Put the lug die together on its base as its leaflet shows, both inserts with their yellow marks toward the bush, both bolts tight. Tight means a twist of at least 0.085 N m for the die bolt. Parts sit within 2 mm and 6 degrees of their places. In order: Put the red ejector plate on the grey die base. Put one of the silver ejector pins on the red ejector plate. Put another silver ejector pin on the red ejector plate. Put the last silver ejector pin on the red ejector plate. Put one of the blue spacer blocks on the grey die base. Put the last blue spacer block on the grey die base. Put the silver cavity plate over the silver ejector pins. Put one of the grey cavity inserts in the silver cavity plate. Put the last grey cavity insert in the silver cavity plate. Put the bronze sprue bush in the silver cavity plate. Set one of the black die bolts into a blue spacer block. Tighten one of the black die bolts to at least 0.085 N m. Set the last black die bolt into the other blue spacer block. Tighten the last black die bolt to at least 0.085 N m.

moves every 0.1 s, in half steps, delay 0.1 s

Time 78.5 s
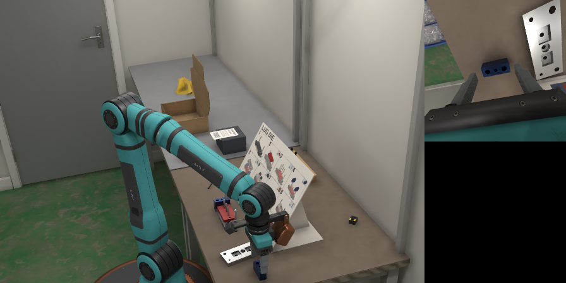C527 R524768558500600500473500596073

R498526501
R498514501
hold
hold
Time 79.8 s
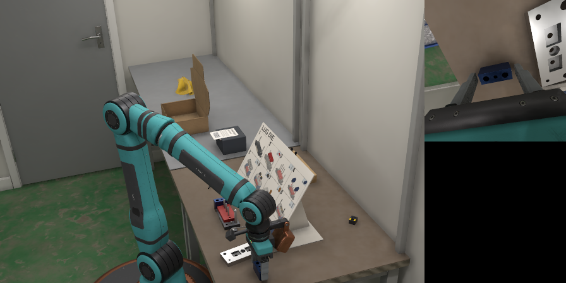C527 R524773558500600500473500596073

R498498501500500500460
R498498501500500500490
R498496501500498500490
R497486503500496500490
R496474507500492500500
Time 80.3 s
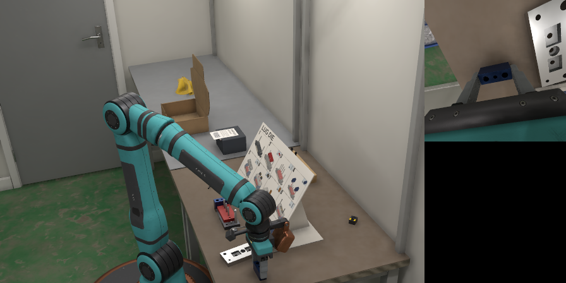C527 R524773558500600500472500596058

R491460524500478500500
R484450545500462500500
R477440573500444500500
R472432590500430500500
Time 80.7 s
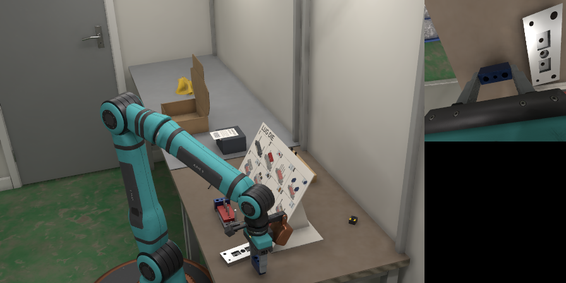C527 R522768562500600500462500593058

R468434603500422500500
R465440609500420500500
R462454614502420501500
R462464619501420501500
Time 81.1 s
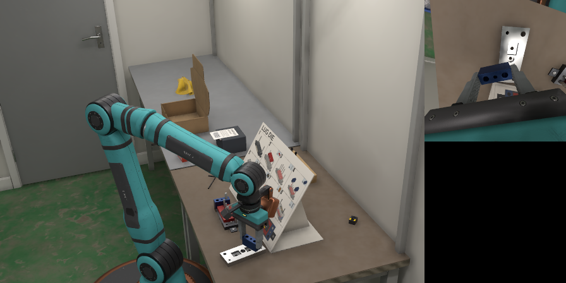C527 R518758577500600499428501569058

R462476622503418500500
R461484623502418499500
R460490622502418499500
R459492621502420499500
